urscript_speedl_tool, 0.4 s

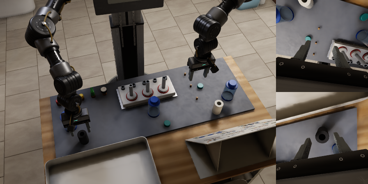R -284 1090 589, 3 99 -14, -96 0 -26, 63. L 255 1005 826, 0 100 0, -96 0 -26, 62. Base. Camera 1200, -2 81 59, 100 3 0

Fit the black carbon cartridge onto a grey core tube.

speedl(in_tool([0.000, 0.000, 0.000, 0.00, 0.00, 0.00]), a=5) # right
rq_move(110) # right
speedl(in_tool([0.094, -0.166, 0.007, 0.00, 0.00, 0.00]), a=5) # left
rq_move(111) # left
set_base([0.000, 0.000, 0.000])
